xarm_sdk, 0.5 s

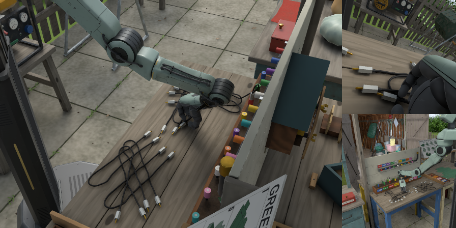R 517 -228 8, -7 0 -100, -29 96 2, 8, tips 23 37 129, 24 75 130, 8 52 89, -13 49 79. Base. Camera 163 -1175 980, 21 70 -68, 96 -29 0
arm.set_servo_cartesian([517.1, -228.4, 8.0, 178.9, -3.9, -163.1])
arm.set_gripper_position(56)
arm.move_thumb(22.6, 36.9, 128.7)
arm.move_index(23.8, 74.8, 130.1)
arm.move_middle(8.1, 52.5, 89.1)
arm.move_ring(-13.5, 48.5, 79.4)
base.move(0.0, 0.0, 0.0)

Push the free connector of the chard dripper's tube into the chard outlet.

arm.set_servo_cartesian([522.0, -236.0, 3.1, 179.0, -3.8, -163.2])
arm.set_gripper_position(55)
arm.move_thumb(22.5, 38.0, 128.8)
arm.move_index(23.6, 74.6, 130.5)
arm.move_middle(8.1, 52.5, 90.3)
arm.move_ring(-13.5, 48.5, 80.5)
